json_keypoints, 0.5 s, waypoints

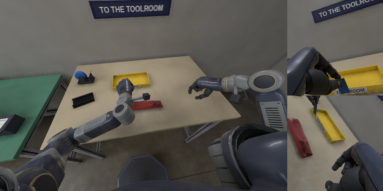R 377 -318 183, 14 11 -98, 79 59 18, 13, tips 15 27 124, 15 67 125, 7 44 74, -10 40 66, -21 39 60. L 512 -4 159, 65 -28 -71, -76 -28 -58, 0, tips 15 -40 126, 16 -53 126, 6 -43 72, -10 -40 65, -21 -39 58. Base. Head -9 52. Camera 107 -13 571, 61 -9 -78, -15 -99 0
{"right": {"points": [359.9, -331.2, 301.2, 363.5, -328.2, 180.1, 389.7, -308.6, 185.9], "thumb": [15.4, 26.9, 124.3], "index": [14.9, 66.7, 125.4], "middle": [6.6, 43.8, 74.4], "ring": [-9.5, 39.9, 66.1], "little": [-21.5, 38.7, 59.9]}, "left": {"points": [434.8, 29.4, 244.4, 504.6, -6.6, 153.1, 519.9, -0.9, 164.7], "thumb": [14.8, -39.7, 125.6], "index": [16.4, -53.0, 126.0], "middle": [6.1, -43.5, 72.3], "ring": [-9.8, -40.1, 64.6], "little": [-21.0, -38.9, 57.9]}, "base": [0.0, 0.0, 0.000], "head": [-0.152, 0.899]}

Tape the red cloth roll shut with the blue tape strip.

{"right": {"points": [359.7, -331.2, 301.0, 363.1, -328.3, 179.9, 389.6, -308.5, 185.8], "index": [15.0, 67.3, 125.1], "middle": [6.5, 43.8, 74.5], "little": [-21.3, 38.7, 60.0]}, "left": {"points": [368.4, -39.0, 194.8, 434.2, -84.4, 104.7, 449.7, -82.1, 117.1], "thumb": [15.2, -43.7, 124.5], "index": [16.9, -49.3, 125.1], "middle": [6.1, -43.5, 72.2], "ring": [-9.9, -40.2, 64.6], "little": [-20.7, -38.9, 57.7]}, "head": [-0.151, 0.899]}
